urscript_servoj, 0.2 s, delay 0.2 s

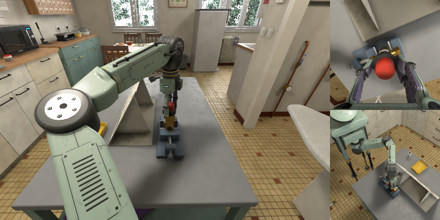R joints -51 114 81 81 -112 -102 69, 767 61 145, 0 0 -100, 97 -23 0, 57. Torso joints 578. Base. Camera 244 12 487, 83 11 -55, 13 -99 0
servoj([-0.8871, 1.9856, 1.4182, 1.4157, -1.9629, -1.7730, 1.2051])
rq_move(134)
set_torso([0.578])
set_base([0.000, 0.000, 0.0000])

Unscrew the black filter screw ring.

servoj([-0.8917, 2.0168, 1.4538, 1.4149, -1.9987, -1.7443, 0.3643])
rq_move(157)
set_torso([0.579])
set_base([0.000, 0.000, 0.0001])
